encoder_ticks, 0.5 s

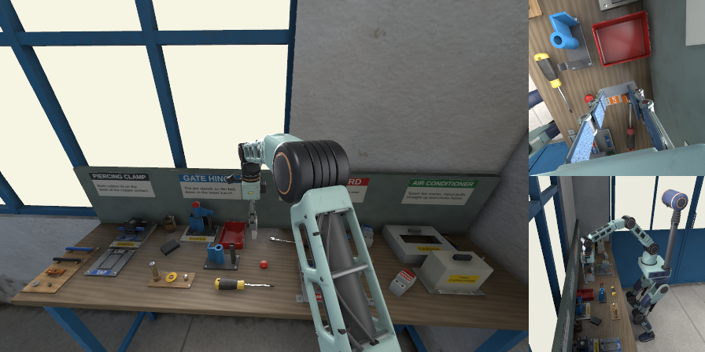R joints -14 38 5 72 -4 70 -70, 595 167 1008, 1 -1 -100, 100 -2 1, 44. Torso joints 340. Base. Camera 11 133 1505, 89 -2 -47, -2 -100 0
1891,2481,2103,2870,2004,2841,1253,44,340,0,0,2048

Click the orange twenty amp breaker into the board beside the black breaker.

1894,2355,1998,2943,2068,2899,1657,33,340,0,0,2048
